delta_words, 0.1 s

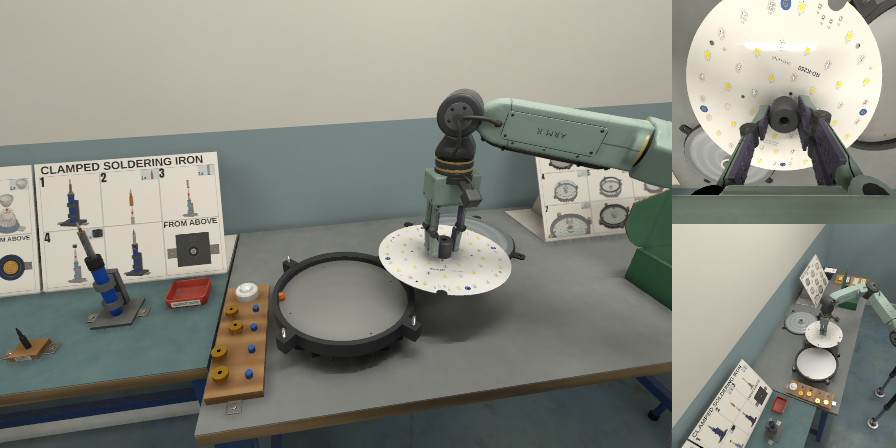R 198 351 566, 0 100 0, -99 0 -14, 35. Base. Camera 493, -2 47 88, 100 4 0

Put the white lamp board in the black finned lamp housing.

R up 1 near 1 tipaway 0 close 11 B551499499
